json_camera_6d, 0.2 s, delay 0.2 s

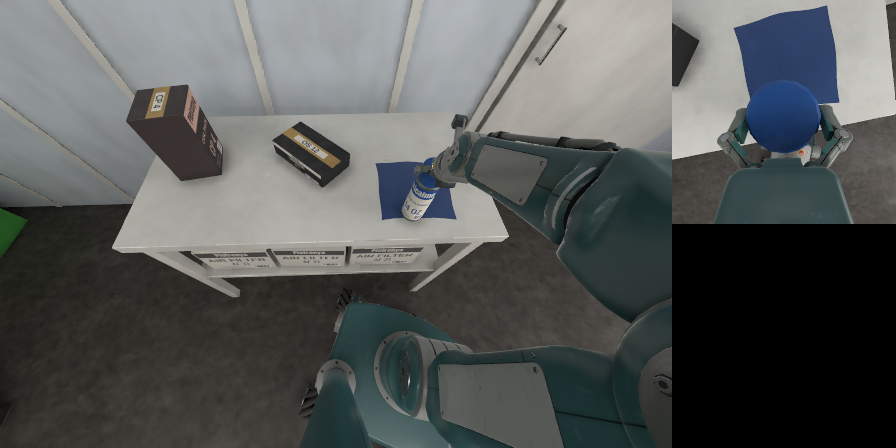R 243 -128 568, 8 -9 99, 99 13 -6, 70. Base. Camera 625, 0 -48 -88
{"arm": {"position": [0.243, -0.128, 0.568], "rotation": [0.121, -0.987, -0.102, 0.990, 0.128, -0.065], "gripper": 0.070}, "base": [0.000, 0.000, 0.000]}

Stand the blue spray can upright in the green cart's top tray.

{"arm": {"position": [0.243, -0.128, 0.567], "rotation": [0.121, -0.987, -0.102, 0.990, 0.128, -0.064], "gripper": 0.024}, "base": [0.000, 0.000, 0.000]}
